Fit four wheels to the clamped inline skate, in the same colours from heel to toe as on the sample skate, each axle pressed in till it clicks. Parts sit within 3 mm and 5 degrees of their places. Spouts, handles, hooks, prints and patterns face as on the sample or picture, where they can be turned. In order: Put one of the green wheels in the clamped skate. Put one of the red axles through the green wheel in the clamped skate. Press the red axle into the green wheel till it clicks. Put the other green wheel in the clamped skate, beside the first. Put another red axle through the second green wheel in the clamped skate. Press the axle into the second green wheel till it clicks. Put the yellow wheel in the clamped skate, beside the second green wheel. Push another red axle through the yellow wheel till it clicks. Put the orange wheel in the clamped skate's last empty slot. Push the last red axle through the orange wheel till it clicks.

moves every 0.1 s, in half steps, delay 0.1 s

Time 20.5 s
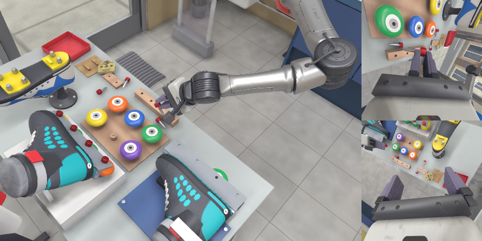C552 R432619483494572431402507516094e410635575 L491679405427564526449425541011e603627400

L510484444518452528500e538486506
L516488444514454527500e534480505
L517490450510462524500e522474503
L517490458507470519500
L518494460503472516500
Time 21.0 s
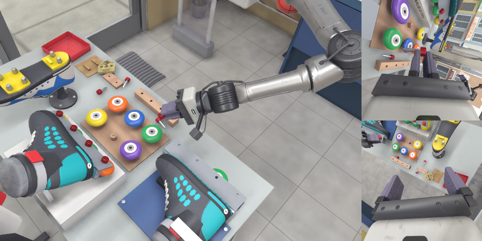C552 R432619483494572431402507516094e410635575 L494676391410543501457411513011e610622401

L520496461503474516500e529518509
L521496463503474516500e532534512
L522498465503476514500e535540515
L521498468500478513500e531544517
L521498469500480513500e529542517
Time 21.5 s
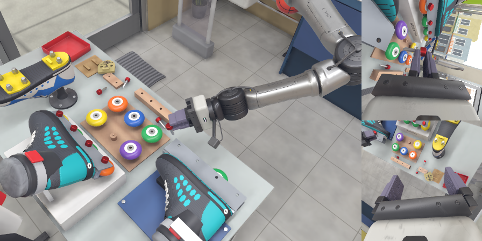C552 R432619483494572431402507516094e410635575 L500675382407531481468405503011e618630404

L522498473501482510500e525540517
L521498474499484511500
L521498474499484511500
L521498474499484509500e519532517
L523498475499484509500e519534519
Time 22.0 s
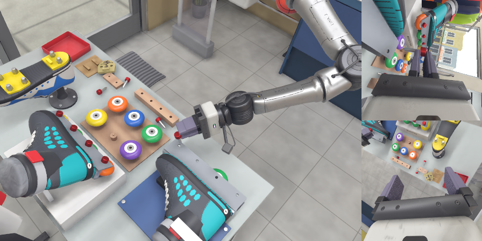C552 R432619483494572431402507516094e410635575 L506675374408523467476403498011e624640408

L525500474499484509500e519532519
L525500474499484509500e517530518
L526500472499482509500
L529500473498482511500
L531500472497482510500e515528520
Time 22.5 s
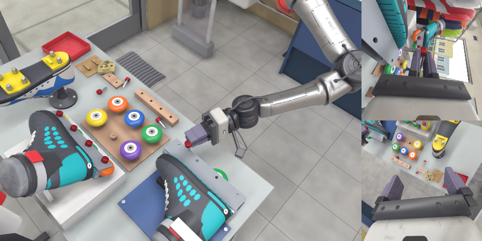C552 R432619483494572431402507516094e410635575 L513675367413515453485401497011e629647413

L531502474497482510500e515528520
L533500474497482510500e513524519
L533500474497484510500e513522519
L533500474498484507500e512520517
L532502476498484507500
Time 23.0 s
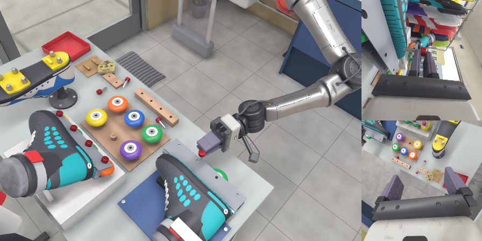C552 R433619483494572431402507516094e410635575 L522675360421507440493400497011e632654418

L533500478496484508500
L531500479496486506500
L528500482498488505500
L522500484498490505500e506514513
L518502490499492503500e504514511
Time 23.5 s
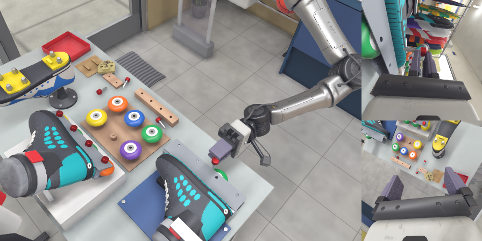C552 R433619483494572431402507516094e410635575 L529675355428501430499400499011e635657421

L513502494499494503500e503508508
L507500495e501502502
Le501502502
hold
hold
